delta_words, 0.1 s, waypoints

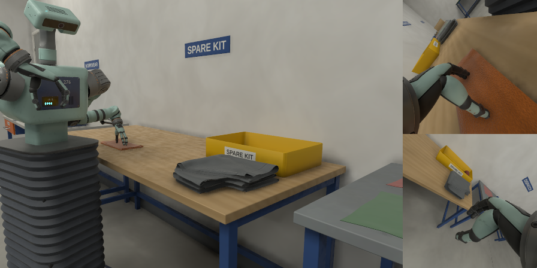R -407 47 794, 9 100 3, 95 -9 29, 47, tips 13 10 105, 18 69 105, 4 69 105. L -485 333 1726, 2 100 -2, -67 2 74, 81, tips 12 10 103, 18 -89 104, 3 -90 105. Base. Camera 349, 0 16 99, 100 0 0

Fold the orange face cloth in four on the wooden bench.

R right 1 tipaway 0 close 1t500500500i500500500m500500500 L right 0 tipaway 0 close 11t500489502i500509501m500505500 B499500500
